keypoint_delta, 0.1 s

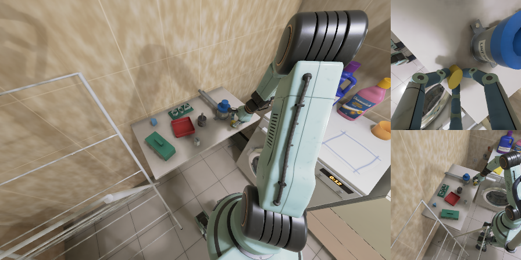R 237 629 527, -22 95 23, 53 -8 84, 26, tips 0 -21 147, 18 11 147, -18 10 147. Base. Camera 667, 0 80 60, 100 0 0

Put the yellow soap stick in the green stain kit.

R500500500508499513492501487t500504498i496497497m504498497 B500500500
